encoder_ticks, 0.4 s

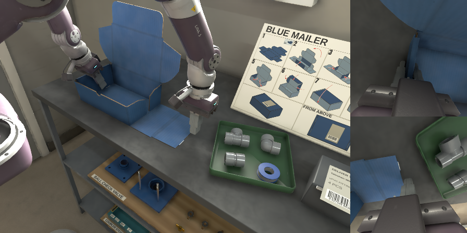R joints 14 51 19 78 -1 32 -14, 505 -302 42, -1 -1 -100, 1 -100 1, 0. L joints -10 46 23 99 22 -11 -11, 510 128 28, 39 0 -92, 2 -100 0, 21. Torso joints 794. Base. Camera 27 -558 505, 65 45 -62, 59 -80 4
2208,2630,2265,2932,2039,2416,1887,0,1937,2568,2312,3170,2295,1923,1922,21,794,0,0,2048

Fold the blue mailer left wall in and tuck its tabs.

2209,2628,2266,2935,2039,2413,1886,0,1931,2559,2321,3179,2298,1893,1927,21,794,0,0,2048
